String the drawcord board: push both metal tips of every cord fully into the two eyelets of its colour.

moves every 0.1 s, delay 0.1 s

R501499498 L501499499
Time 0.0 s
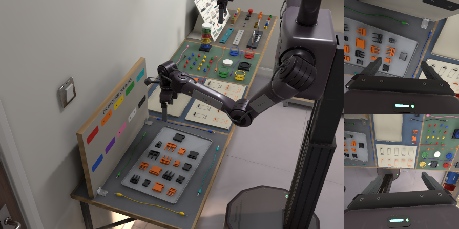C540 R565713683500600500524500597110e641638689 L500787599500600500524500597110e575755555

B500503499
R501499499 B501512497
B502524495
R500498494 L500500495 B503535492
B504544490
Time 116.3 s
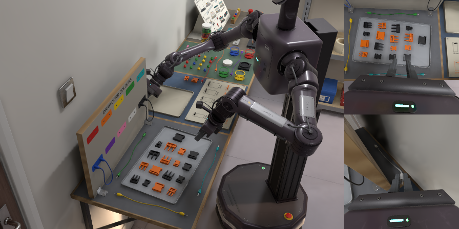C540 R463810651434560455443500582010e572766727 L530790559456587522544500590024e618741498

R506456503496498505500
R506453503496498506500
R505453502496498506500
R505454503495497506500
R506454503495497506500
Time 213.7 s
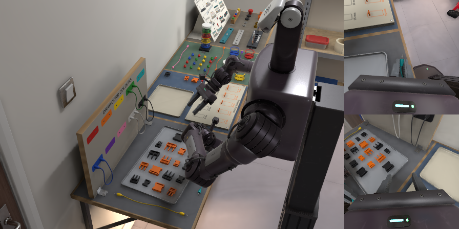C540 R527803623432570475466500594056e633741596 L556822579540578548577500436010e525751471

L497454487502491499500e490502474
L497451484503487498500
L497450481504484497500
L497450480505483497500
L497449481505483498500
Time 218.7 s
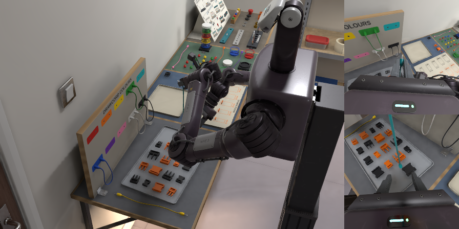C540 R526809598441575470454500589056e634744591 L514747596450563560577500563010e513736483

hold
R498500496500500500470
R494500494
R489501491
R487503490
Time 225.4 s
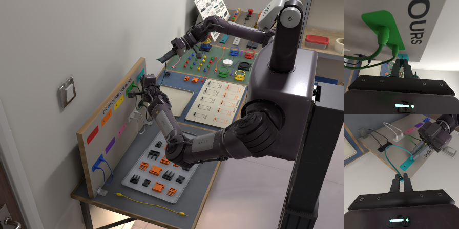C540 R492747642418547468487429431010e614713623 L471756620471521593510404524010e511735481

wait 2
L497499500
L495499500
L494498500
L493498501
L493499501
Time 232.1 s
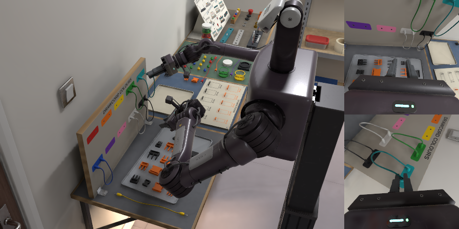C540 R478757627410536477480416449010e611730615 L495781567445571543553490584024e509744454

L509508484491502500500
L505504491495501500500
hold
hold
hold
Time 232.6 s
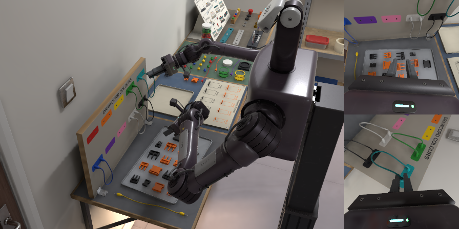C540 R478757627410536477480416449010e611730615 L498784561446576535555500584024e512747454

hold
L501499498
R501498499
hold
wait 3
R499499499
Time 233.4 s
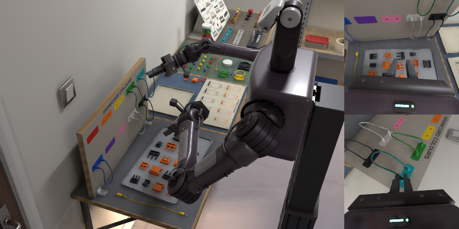C540 R478757628410536477480416450010e611730615 L498784561446576535555500584024e512747454

R497499499500501500500
R497499499
R498499499
R499499499
R499498499
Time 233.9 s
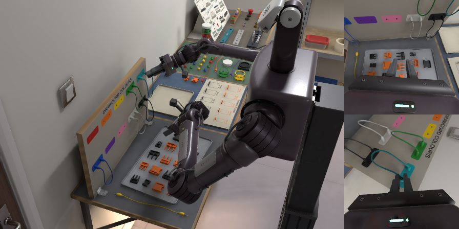C540 R476757628410536477479416450010e609730615 L498784561446576535555500584024e512747454

R499498499
R499499499
R498499499
R498499500
hold
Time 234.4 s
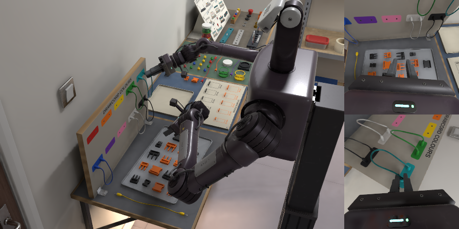C540 R475757628410536477479416450010e608730615 L498784561446576535555500584024e512747454

R498499500
hold
hold
hold
hold
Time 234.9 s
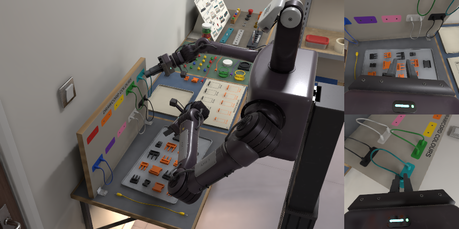C540 R475757629410536477479416450010e608731615 L498784561446576535555500584024e512747454

hold
hold
hold
hold
R498499500
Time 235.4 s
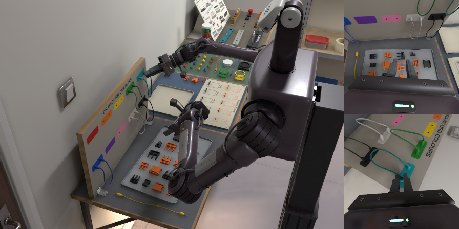C540 R475757629410536477479416450010e607731615 L498784561446576535555500584024e512747454

R496499501
R495499501
R494499501
R493499502
R493499502
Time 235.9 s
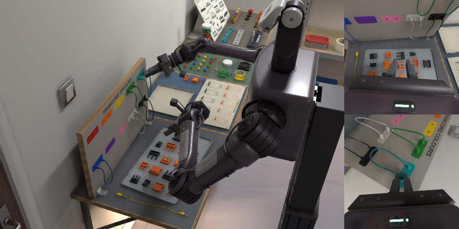C540 R473757629410536477479416450010e605731615 L498784561446576536555500584024e512747454

R494499502
R493499502
R492499502
R490499503
R489499503
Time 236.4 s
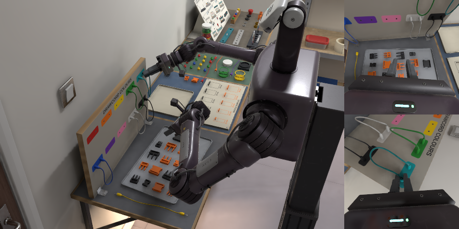C540 R473757629410537476479416450010e603730615 L499784561446576536555500584024e512747454

R488499504
R488499504
R487499504
R486499505
R497500500500501500500
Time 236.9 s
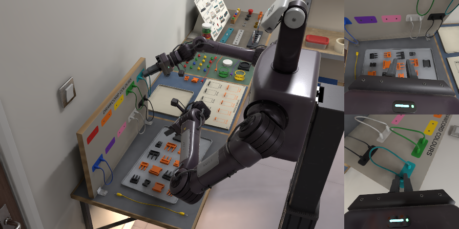C540 R472757630410537476479416450010e602730615 L499783561446576536555500584024e512747454

hold
hold
hold
hold
hold
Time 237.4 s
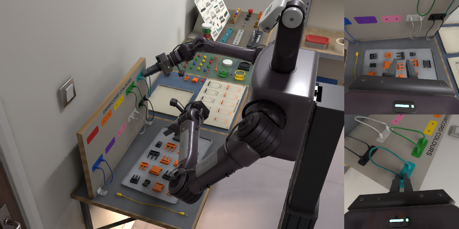C540 R472757630410537476479416450010e603730616 L498784561446576535555500584024e512747454

R498499499501502501500
R499499499
hold
R500499498
hold
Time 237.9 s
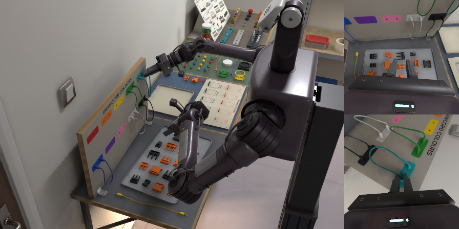C540 R472757630410536477479416450010e605730615 L498784561446576535555500584024e512747454

hold
R500498498500500500514
hold
hold
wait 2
R500498498
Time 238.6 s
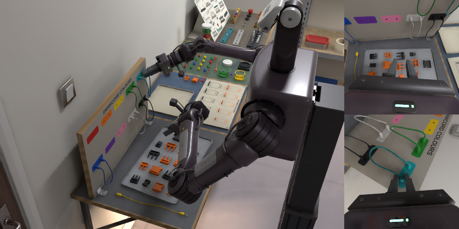C540 R473757630410537477479416450023e605730615 L498784561446576535555500584024e512747454

L499498495
L496496488500499500500
R503497498 L492493478500497500500
R508496499 L488490467501496501500
R516495498499500500500 L484487458501495501500
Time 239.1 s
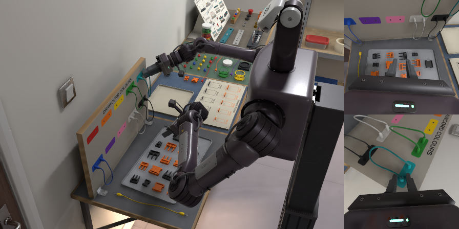C540 R473757630410536477479416450024e607730615 L495782555445576534552500585024e513748445

R524494497498501499500 L482486454501494501500
R525494494494503496500 L483486453500494501500
R520496489489506492500 L483485454500494501500
R514500485486509489500 L482486454500494501500
R510502482484511487500 L480486453500494501500
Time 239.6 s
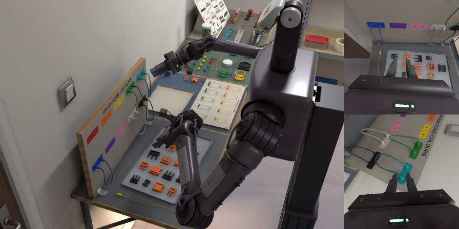C540 R484755626411541479469413462024e617728615 L485774530440575529543500590024e521750425

R509502481482512487500 L481486453500494501500
R509501481482512487500 L482485454500495501500
R509501481483513487500 L483485456501495501500
R509501481483514487500 L483486457501494502500
R509502481483514487500 L485488463500495502500
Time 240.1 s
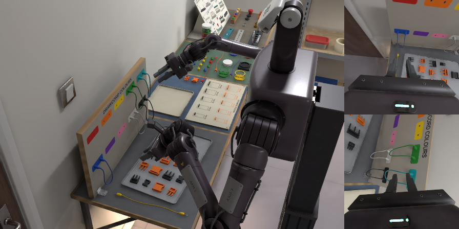C540 R488756616418555483444417503024e617730613 L474767505437574524534499594024e542754414

R509502481484515487500 L489491473500496501500
R509502481484516488500 L494495485
R509501481484516488500 L498498494
R509501481485516488500
R509501481485517488500
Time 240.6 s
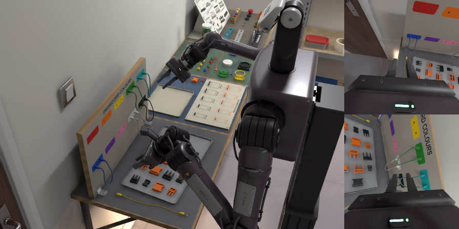C540 R493757607428568487434439544024e613732613 L470764496435573521530500595024e550756415

R509501481485518488500
R509501481486519488500e486490509
R510501480487519489500e488482513 L501499499
R511501482488519489500e486482512
R510501481488520489500e482484510
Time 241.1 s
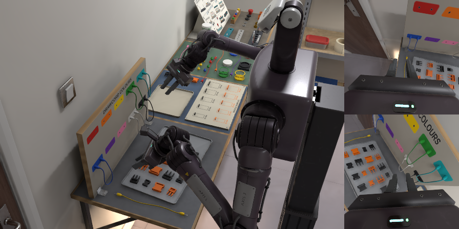C540 R497758596440579491447468578024e606726618 L470763496435573521530500595024e550757415

R509501481488521489500e480486508
R509501481488521489500e479488506 Le497502505
R509501482489520490500e478488505
R508500485492517492500e482488505
R507500489495512494500e487487505
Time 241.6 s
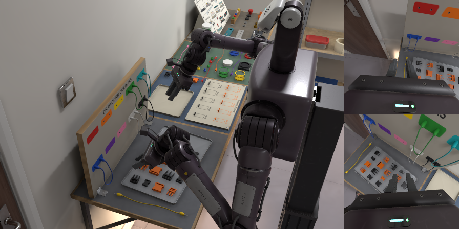C540 R501759587452588494477495597024e596718622 L470764496435573521530500595024e549757416

R505500494497507496500e492491503
hold
R501499499
hold
hold
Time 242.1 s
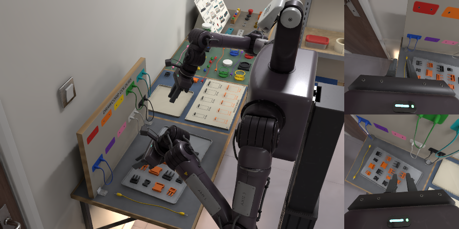C540 R503760585456590494486499599024e594716623 L470764496435573521530500595024e549756416

hold
hold
hold
L502500499
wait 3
B500499500
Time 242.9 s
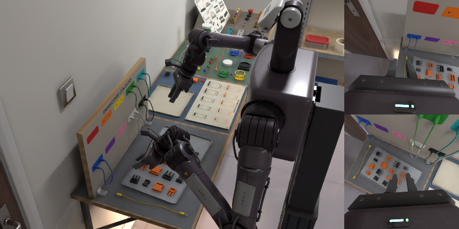C540 R503759585456590494486499599024e594716623 L470764496435573521530500595024e549756415

B500495500
B501490500
B501484500
B502478499
B503473499
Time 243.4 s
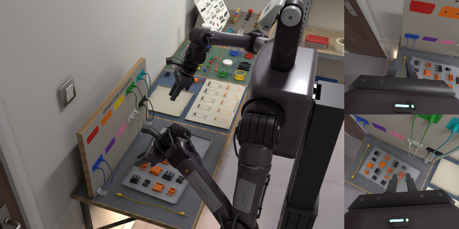C540 R504759591456590495486499599024e596716629 L472764502435573521530499595024e551756422

B503469500
B503465500
L501499500 B504460500
B504456500
B504452500
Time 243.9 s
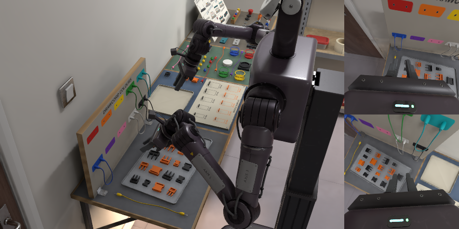C540 R510759611456590495486499599024e602716649 L477764522435573521530499595024e556756442

B505449500
B506445500
B506442500
B505440500
B505439500
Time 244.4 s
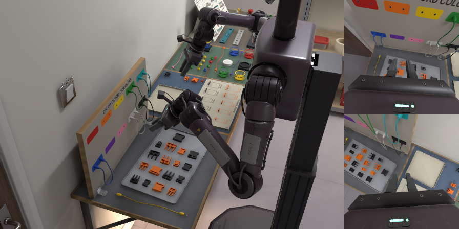C540 R518760641456590494486499599024e610716679 L485764552435573521530500595024e564756472

B506437500
B507435500
B506435500
B506435500
B506435500
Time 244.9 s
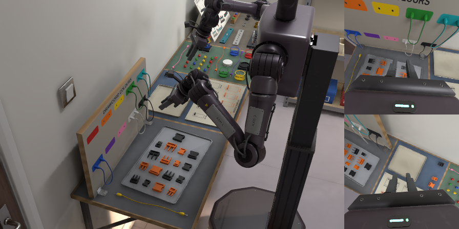C540 R528760676456590494486500599024e619716713 L495764587435573521530500595024e574756506

B506436500
B506437500
B506438500
B506441500
B505443499
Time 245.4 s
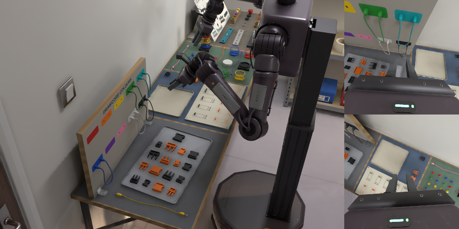C540 R537760710456590494486500599024e629716747 L504764621435573521530500595024e583756540

B505446500
B505449500
B505453500
B504457500
B503461500
